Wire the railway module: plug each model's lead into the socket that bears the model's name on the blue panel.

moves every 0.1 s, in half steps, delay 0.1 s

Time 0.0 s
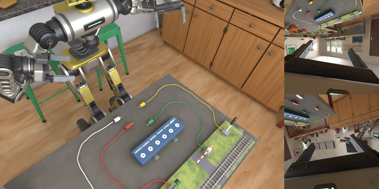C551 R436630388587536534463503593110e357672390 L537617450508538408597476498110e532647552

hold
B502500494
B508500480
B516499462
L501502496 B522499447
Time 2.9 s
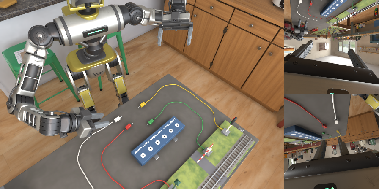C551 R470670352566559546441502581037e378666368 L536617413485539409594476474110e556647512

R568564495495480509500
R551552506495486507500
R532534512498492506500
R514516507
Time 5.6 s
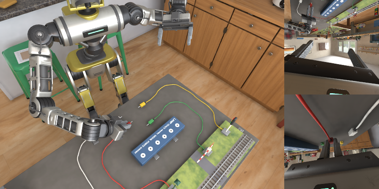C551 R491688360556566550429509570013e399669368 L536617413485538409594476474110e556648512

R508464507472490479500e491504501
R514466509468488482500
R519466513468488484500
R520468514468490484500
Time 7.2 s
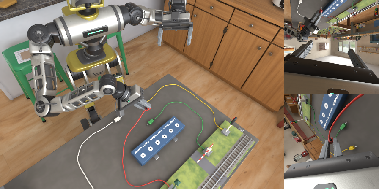C551 R513669370571571502429571493013e410663365 L536617413485538409594476474110e556648512

R540498500464486504500
R539500498466486506500
R540500496465486508500
R541500494465486508500
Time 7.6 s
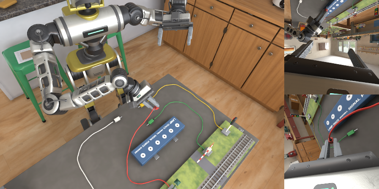C551 R521669370569572492429564471013e419658364 L536617413485538409594476474110e556647512

R540502491466486511500
R539504487467486513500
R540504485467486513500
R539504482467486513500
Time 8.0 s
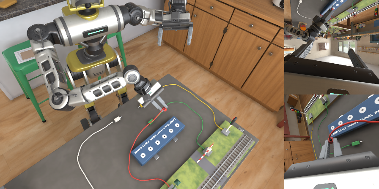C551 R531669368564574479429546446013e428651365 L536617413485538409594476474110e556647512

R537506482468486516500
R535510481470486519500
R533512480471486519500
R529516479473484520500
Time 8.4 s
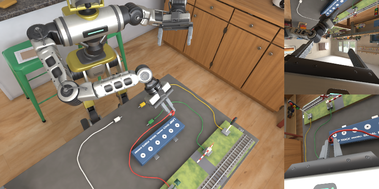C551 R539671364558575467432522430013e438644368 L536617413485539409594476474110e556647512

R525522479476486519500
R517528483485492512500
R511530489492496505500
R506520496
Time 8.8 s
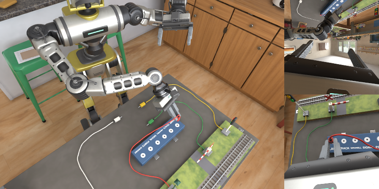C551 R544676360552576460437502422013e445640372 L536617413485538409594476474110e556647512

hold
hold
hold
R498506499
R498514499e499514504
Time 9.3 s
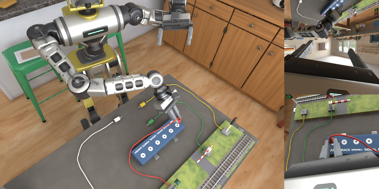C551 R545678360551576459438500422013e445641373 L536617413485538409594476474110e556647512

R501516498
R501516498
R500524500
R499534502
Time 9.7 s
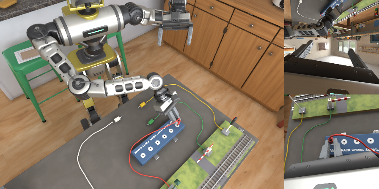C551 R545681359551576459438500422013e445643374 L536617413485538409594476474110e556648512

R497540501
R497546501
R498542499
R497538501
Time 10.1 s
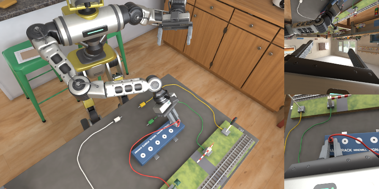C551 R545684359553574458438500422013e445645374 L536617413485538409594476474110e556648512

R497526501
R497514501
R497506501
R497498501
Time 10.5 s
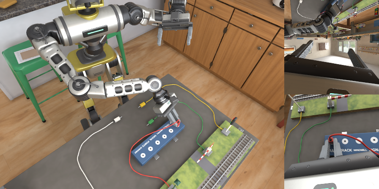C551 R545684359553574458438500422013e445645374 L536618413485538409594476474110e556648512

R497496501
hold
hold
R497496501502500501515
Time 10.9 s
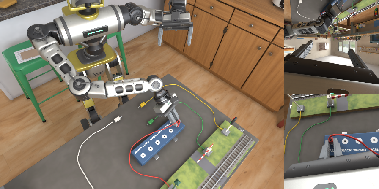C551 R546684359552575459438500422013e445644374 L536617413485539409594476474110e556648512

hold
R497498501
hold
R494494504
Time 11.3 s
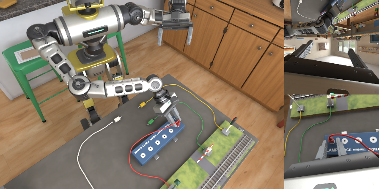C551 R545684359552575459438500422028e445644374 L536617413485538409594476474110e556647512

R484480509
R465464513505504498500 L500508496502502501460
R443450515512510490500e448506462 L499524487504504501460
R423446507521514482500e426518453 L495546473506510500460
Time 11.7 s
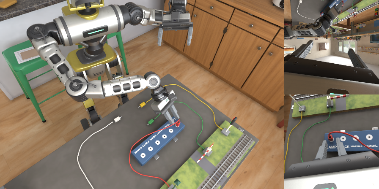C551 R541680361552576460437502422028e442643371 L536618412484539409594477474110e556647512

R410450496527516480500 L495570457511516500460
R407462487528516483500 L493582450515518501467
R411472480525516484500 L492580452514516503500
R415480475525516486500 L495578456512516502500e515482476
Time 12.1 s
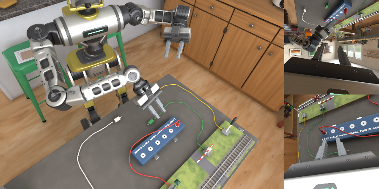C551 R523669361558575467431523432028e424646361 L535631404475545414590480463037e557644512

R411484469529516485500 L495584451513518500500e511536442
R405488463531516486500 L491592443515518501500e505568419
R401490457531516486500 L484594441516520502500
R401494457533516487500 L482596444516520502500
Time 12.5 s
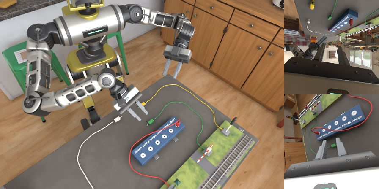C551 R504665355563574475427544447028e403650357 L533650393464553423585485450037e559649502

R402496455534516489500 L480594444516520502500
R405498452534516489500 L478592445516520502500
R406500450533516491500e405500525 L473588445515520501500
R406504450535516492500 L469580450515518501500
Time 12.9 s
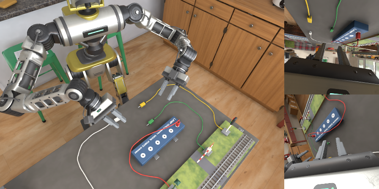C551 R483664345567573485427561469028e379651359 L529670381451561437576494435037e557660484

R410506449534516494500 L474560461510512502500
R416504452532514495500 L480538473506506500500
R434502465524510498500 L490518488
R458504476515508499500 L497504497
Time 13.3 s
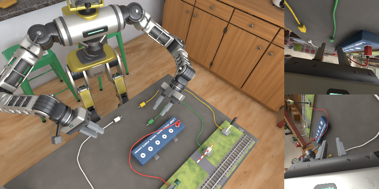C551 R463665334570572495428569494028e363649365 L523683372445565447569500428037e553665471

R481502489509504499500 L500500500500500500500
R493502495
hold
hold
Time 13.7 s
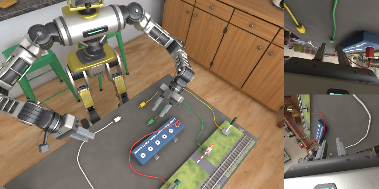C551 R457665331570571499429570502028e359648366 L523684372445565448569500428037e552666471

L494510493
L487520484
L478526479
L475528476
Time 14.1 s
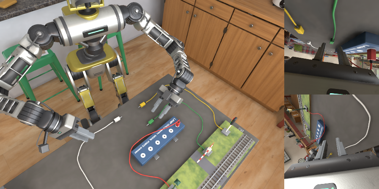C551 R457665331570571499429570502028e359648366 L522685371445565448569500427037e551666469

L478526479
L485520484
L491512490
L495506496
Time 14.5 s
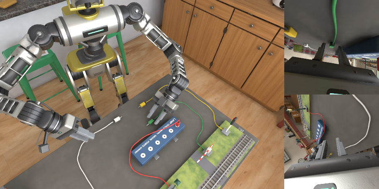C551 R457665331570571499429570502028e359648366 L517691366445565448569500428037e549669466

hold
hold
L500500500500500500463
hold
hold
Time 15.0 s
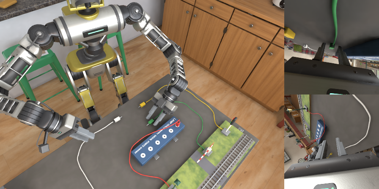C551 R457665331570571499429570502028e359648366 L516692365445565448569500428037e548669465

hold
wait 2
L500490500497502497500
L498478499493504491500
L498470499485506484500
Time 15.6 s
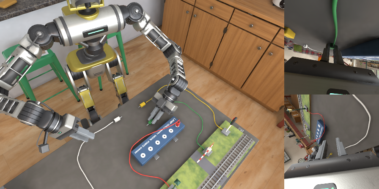C551 R457665331570571499429570502028e359648366 L516692365445565448569500427013e548669465

L496468499481508478500
L493466497478510473500
L489466496480512469500
L489468494480512469500
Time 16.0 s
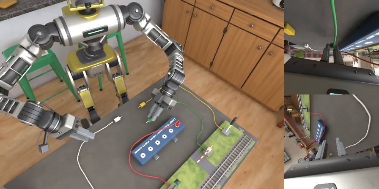C551 R457665331570571499429570502028e359648366 L515685365452566442562479425013e550667466

L488468493481512470500
L485468490482510468500
L479470488485512467500
L478474485485512465500
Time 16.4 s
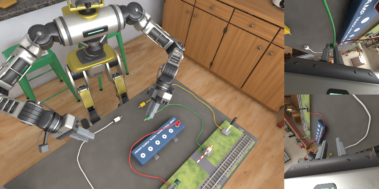C551 R457665331570571499429570502028e359648366 L512678363463567436548455425013e552664464

L478478483487512465500
L477480481489512466500
L478480479490512464500
L477482476490514464500
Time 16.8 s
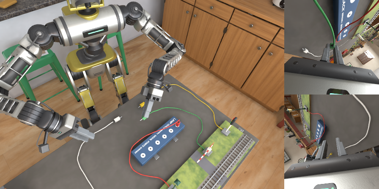C551 R457665331570571499429570502028e359648366 L508673360475569432527438427013e551661457

L477486475492514465500
L480490473496514464500
L481490470496512464500
L484490468499512463500
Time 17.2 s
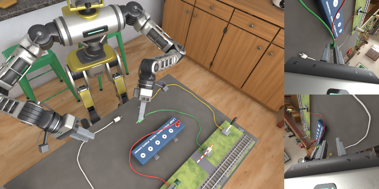C551 R457665331570571499429570502028e359648366 L503669354486570430501430429013e549657448

L487492467499514463500
L489494466501516464500
L492496465502514465500
L494496464502514465500
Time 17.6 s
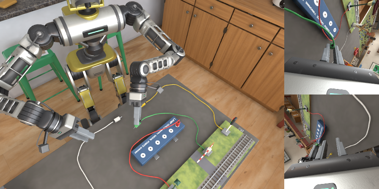C551 R457665331570571499429570502028e359648366 L500668348497571430478431431013e545651438

L499498463504514465500
L503500463507516464500e473474462
L505502463509516465500
L507504464511516466500
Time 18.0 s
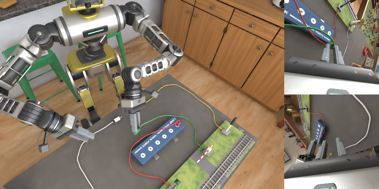C551 R457665331570571499429570502028e359648366 L500667339510573432450445433013e540645429

L510504463510516467500
L513506466512516468500
L514510467514516467500
L516514470516516468500
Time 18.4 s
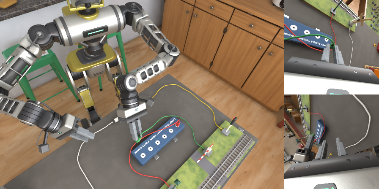C551 R457665331570571499429570502028e359648366 L502669331521574437431465436013e534639422

L517518472516516470500
L515522476517516472500
L513526481516516474500
L509530488511510483500
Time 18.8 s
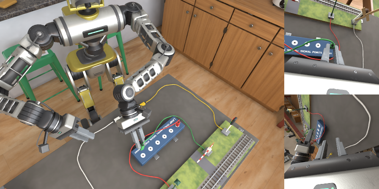C551 R457665331570571499429570502028e359648366 L505673325531576443419490443013e527635417

L507534494505504493500
L503522499
L500508500
L500500500500500500500
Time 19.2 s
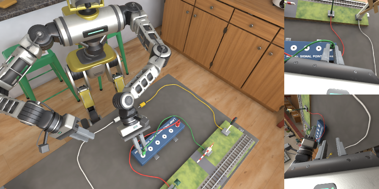C551 R457665331570571499429570502028e359648366 L507679323534576445415500447013e524636416

hold
L500500500
L499506502
L501512503
L501516503
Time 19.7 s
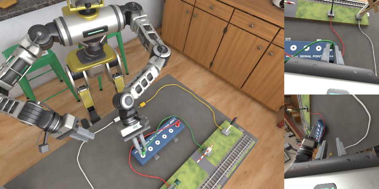C551 R457665331570571499429570502028e359648366 L506679324534576445415500447013e524636416

L500518500
L500524500
L500530500
L500540500
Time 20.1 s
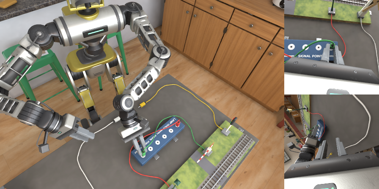C551 R457665331570571499429570502028e359648366 L507682324535576445415500447013e524638416

L500544500
L500540500
L499538502
R501504496 L499526502
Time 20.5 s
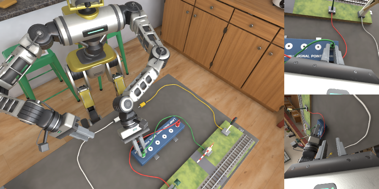C551 R457665331570571498429570501028e359648366 L507685324536574443416500446013e524639416

L499514502e497510501
L499504502
L499498502
L499496502
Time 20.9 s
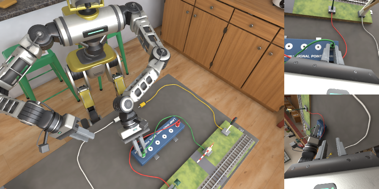C551 R457665331570571499429570502028e359648366 L507684324535575444415500447013e524640417

hold
hold
L499496502500500500515
hold
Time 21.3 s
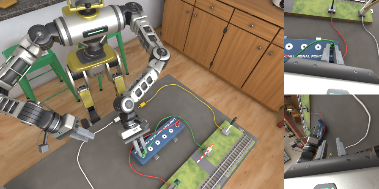C551 R457665331570571499429570502028e359648366 L507684324534576445415500447013e524639417

hold
L500500500
R501502503502502501509 L498494506
R501504509507504503500 L492482516
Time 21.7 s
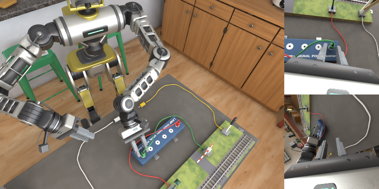C551 R457665331570571499429570502028e359648366 L507684324535576445415500447028e524639417

R504508518515506506500 L490464533498496506500
R507512528523510506500 L491450554493492514500
R508516537529514509500 L501446573485488522500
R507516539531516509500 L515450585483486528500
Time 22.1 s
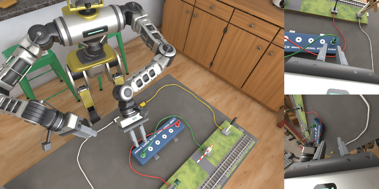C551 R458667335567574504427566515037e360648366 L505675333531576443418492444028e530637420

R508516537533516508500 L528458591484484530500
R509518538533516508500 L536468592486484531500
R509520540533516510500 L543478591487484534500
R511518540533516510500 L550484589487484534500
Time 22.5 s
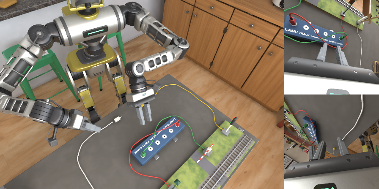C551 R460671344564576514426555539037e362649365 L511667352521575437429467438028e547639434

R511518538533516508500 L555488589490486533500e558520613
R512520536533516508500 L557492587492486533500
R513520535533516510500 L558496586493486536500
R515520533533516510500 L560500584495486537500
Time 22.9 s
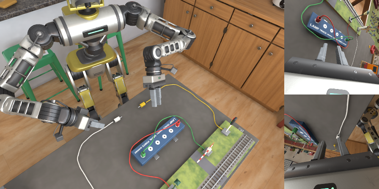C551 R463675352561575526429537560037e364652365 L522664371510573433447447434028e560642458

R515520533531516509500 L560502584496486535500
R516520532531516507500 L561502582498486533500
R517520530531514507500 L561504578500486534500
R518522526531514509500 L560506574500488534500
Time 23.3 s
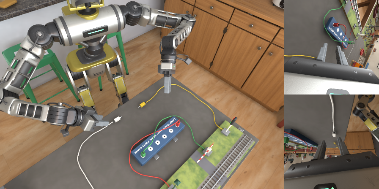C551 R466679359560572536435516574037e367655365 L535664389498573431470434431028e565638488

R518520521525512507500 L551504564500490528500
R515516518518508504500 L538502546501492520500
R511512511510506502500 L523502525502496511500
R505506504 L511502511
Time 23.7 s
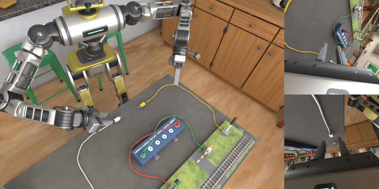C551 R469683363559568543440501580037e370658366 L545665401489572431487430430028e561628510

hold
L500500500500498500500
hold
L500502500500500500500
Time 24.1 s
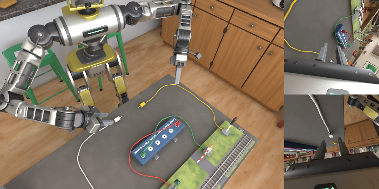C551 R470684364560567543441500581037e371659366 L546665402489572431488430429028e561627511

hold
hold
R509510505500498500500
R517520511
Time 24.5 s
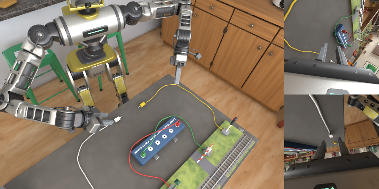C551 R470684364560568543441500581037e371659366 L546665402489572431488430429028e561627511

R525528518500498500500
R527530521500498500500
R523528517
R517522513
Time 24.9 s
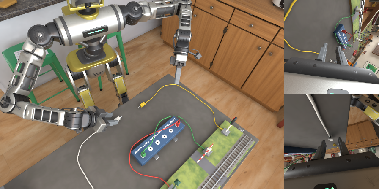C551 R474689367559567544440500580037e374662366 L546665402489572431488430429028e561627511

R510512508
R505506504
hold
hold
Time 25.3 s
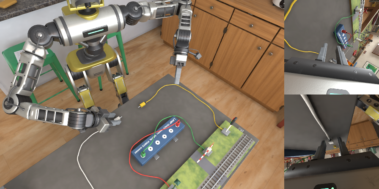C551 R477692369559567544440500580037e376663367 L546665402489572431488430429028e561627511

R500500500500500500463
hold
hold
hold
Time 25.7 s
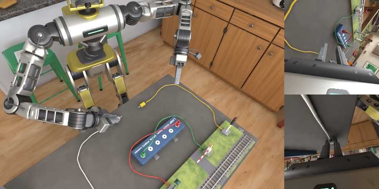C551 R477692369559567544440500580013e376663367 L546665402489572431488430429028e561627511

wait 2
R500488500496498499500
R502476501491496495500
R502466501483494489500
R504462501476490485500
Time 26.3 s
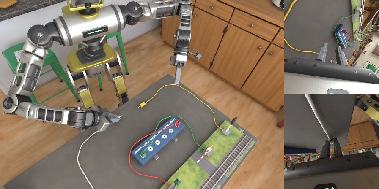C551 R477690369559568544439502579013e376663366 L546665402489572431488430429028e561627511

R508456501470488483500
R515456501468488484500
R518458498468488484500
R522460499467486486500
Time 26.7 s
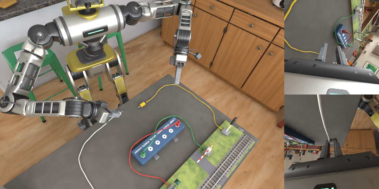C551 R479681369564569534435527571013e375660365 L546665402489572431488430429028e561627511

R527462497466486487500
R531466497467488490500
R534468495467488490500
R534472494465488491500
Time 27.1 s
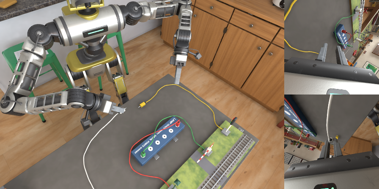C551 R484673369568570523432549555013e379658362 L546665402489572431488430429028e561627511

R538476491465486491500
R540478489464486493500
R541480487463488495500
R540482485465488498500
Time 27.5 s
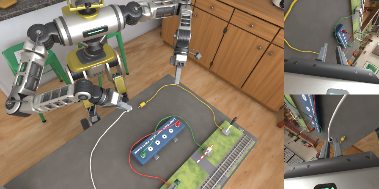C551 R492667367571570512431565532013e386655360 L546665402489572431488430429028e561627511

R540484483464486499500
R540486483464486499500
R540488483465488502500
R540488479465488502500
